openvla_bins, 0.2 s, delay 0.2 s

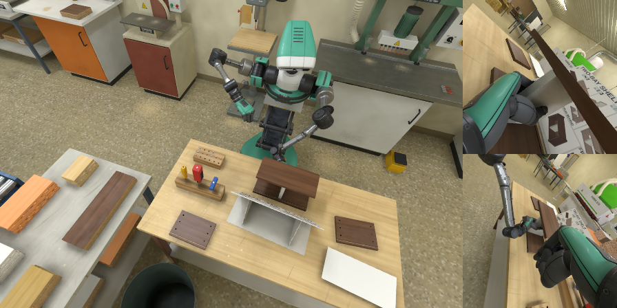R 100 -187 1326, 10 70 71, 70 45 -55, 0, tips 21 44 80, 18 48 125, 6 44 74, -10 40 66, -22 39 60. L 298 156 1292, -37 74 -57, -93 -30 21, 9, tips 15 -35 124, 21 -59 125, 5 -59 125, -12 -59 121, -28 -58 109. Base. Camera 1209, 3 -60 -80

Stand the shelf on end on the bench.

128 128 128 128 128 128 0 128 128 128 128 128 128 128 128 128 128 128 128 128 128 128 128 121 118 128 128 128 0 128 128 128 128 128 128 128 128 128 128 128 128 128 128 128 128 128 128
